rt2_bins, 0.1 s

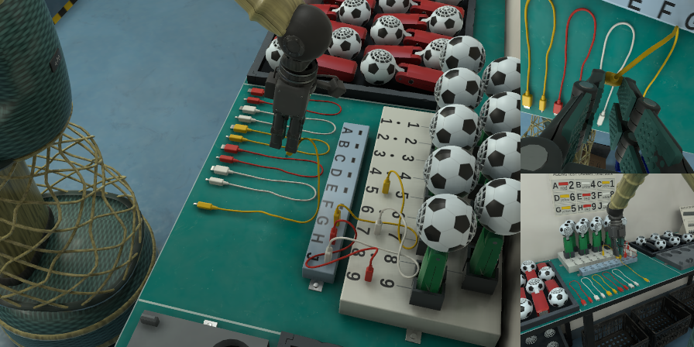R 743 -272 139, -14 3 -99, -19 -98 0, 17. Camera 798 -1071 889, -9 68 -73, 100 8 -5

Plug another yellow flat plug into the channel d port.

0 137 130 128 125 113 128 255
